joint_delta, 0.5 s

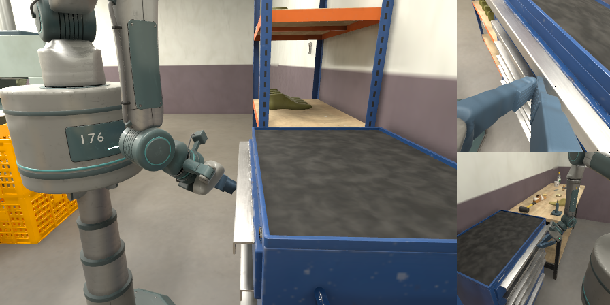R joints 1 67 114 87 55 -2, 447 194 911, -4 81 -58, 100 5 1, 0. Torso joints 385. Camera 906 -214 1194, -71 63 -31, 67 74 -1

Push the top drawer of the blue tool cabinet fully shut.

R490501489505501512501
